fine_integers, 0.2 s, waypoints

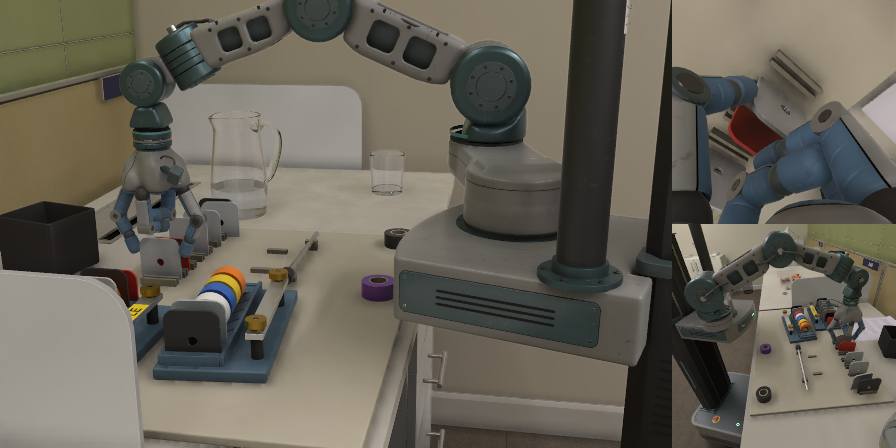R 626 54 69, 1 0 -100, 97 25 0, 67, tips 0 -42 158, -17 0 123, 0 43 158, 22 0 94. Base. Camera -241 1024 480, 47 -84 -29, -87 -48 -1
62571,5409,6867,19218,24805,53,6658,0,-4221,15773,-1737,0,12255,0,4337,15800,2248,0,9435,0,0,0

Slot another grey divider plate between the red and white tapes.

62572,5412,6898,19219,24806,50,5006,0,-3362,15591,-2460,0,11043,0,2998,15460,2319,0,9840,-1,0,-1
